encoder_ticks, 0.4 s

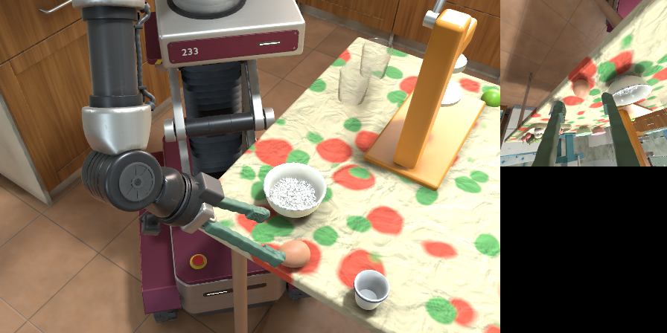R joints 21 59 8 86 41 61 40, 592 16 85, -5 70 -71, -100 -8 0, 66. Torso joints 197. Camera 1019 -88 709, -67 12 -73, 18 98 0
2286,2716,2134,3022,2516,2737,2507,66,197

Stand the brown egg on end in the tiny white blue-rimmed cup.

2282,2741,2140,3015,2522,2723,2498,60,197
